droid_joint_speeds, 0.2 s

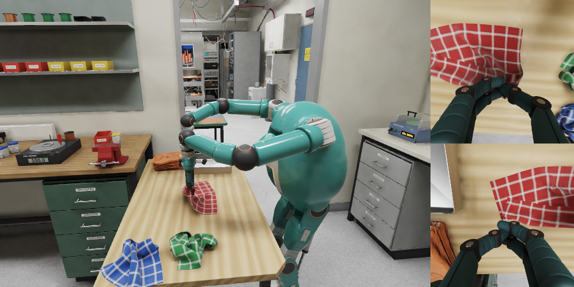R joints 93 46 -80 77 95 -83 -40, 543 -147 141, 0 0 -100, 0 100 0, 0, tips 0 4 140, 12 0 144, -12 -5 142. L joints 82 35 -60 73 -101 95 140, 543 97 127, 0 -1 -100, 4 100 -1, 0, tips 0 5 142, 12 -6 144, -12 -6 144. Torso joints 482. Base. Camera 526 1110 668, -10 -94 -32, -99 11 -2

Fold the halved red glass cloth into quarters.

[-0.07, 0.07, 0.00, 0.22, -0.04, 0.08, 0.26, 1.00, 0.000, -0.089, 0.043, 0.000, 0.075, 0.030, 0.000, 0.070, 0.031, -0.05, -0.08, -0.06, -0.20, -0.11, -0.17, -0.14, 1.00, 0.000, 0.000, 0.000, 0.000, 0.000, 0.000, 0.000, 0.000, 0.000, 0.000, 0.000, 0.000, 0.00]
